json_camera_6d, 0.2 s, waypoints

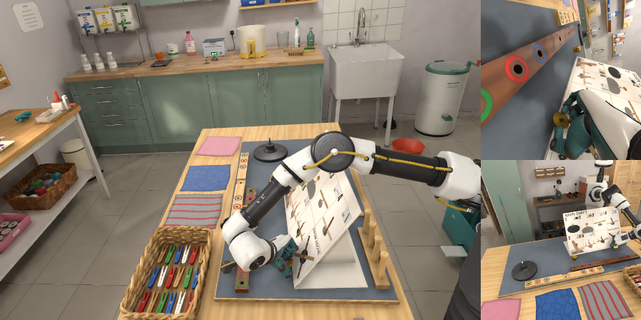R 147 304 916, 65 68 34, 11 -52 84, 14, tips 17 26 105, 18 68 108, 6 44 65, -10 41 58, -21 40 52. Base. Camera 770, -10 -85 -51
{"arm": {"position": [0.147, 0.304, 0.916], "rotation": [-0.755, 0.507, 0.415, 0.112, -0.525, 0.844], "gripper": 0.014, "thumb": [0.017, 0.026, 0.105], "index": [0.018, 0.068, 0.108], "middle": [0.006, 0.044, 0.065], "ring": [-0.010, 0.041, 0.058], "little": [-0.021, 0.040, 0.052]}, "base": [0.000, 0.000, 0.000]}

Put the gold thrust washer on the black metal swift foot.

{"arm": {"position": [0.128, 0.299, 0.915], "rotation": [-0.796, 0.462, 0.391, 0.112, -0.523, 0.845], "gripper": 0.000, "thumb": [0.017, 0.034, 0.103], "index": [0.019, 0.055, 0.102], "middle": [0.006, 0.045, 0.063], "ring": [-0.010, 0.042, 0.056], "little": [-0.021, 0.041, 0.052]}, "base": [0.000, 0.000, 0.000]}
